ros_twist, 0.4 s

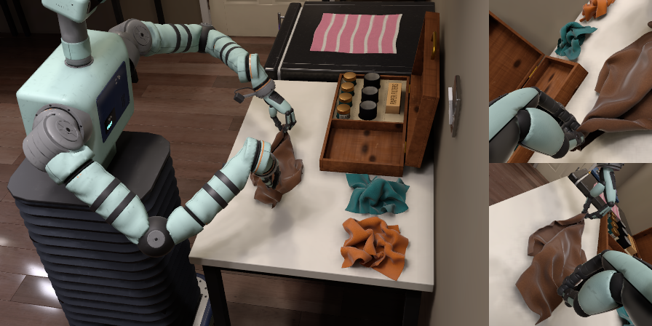R 488 -16 61, 0 0 -100, 19 98 0, 0, tips 13 45 99, 19 45 104, 3 40 102. L 479 234 63, 0 0 -100, -96 27 0, 0, tips 13 -35 103, 16 -47 105, 4 -46 104. Base. Camera 770 -1158 1087, -22 75 -62, 97 21 -10

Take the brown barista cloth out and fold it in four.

right_twist: {linear: {x: -0.003, y: -0.011, z: 0.017}, angular: {x: 0.00, y: 0.00, z: -0.03}}
right_gripper: {position: 0.000}
right_thumb: {thumb_x: -0.003, thumb_y: -0.012, thumb_z: 0.011}
right_index: {index_x: 0.001, index_y: 0.004, index_z: 0.009}
right_middle: {middle_x: -0.001, middle_y: -0.002, middle_z: 0.005}
left_twist: {linear: {x: -0.001, y: -0.008, z: 0.015}, angular: {x: 0.00, y: 0.00, z: 0.02}}
left_gripper: {position: 0.000}
left_thumb: {thumb_x: 0.000, thumb_y: 0.000, thumb_z: 0.000}
left_index: {index_x: 0.000, index_y: 0.000, index_z: 0.000}
left_middle: {middle_x: 0.000, middle_y: 0.000, middle_z: 0.000}
cmd_vel: {linear: {x: 0.000, y: 0.000}, angular: {z: 0.000}}
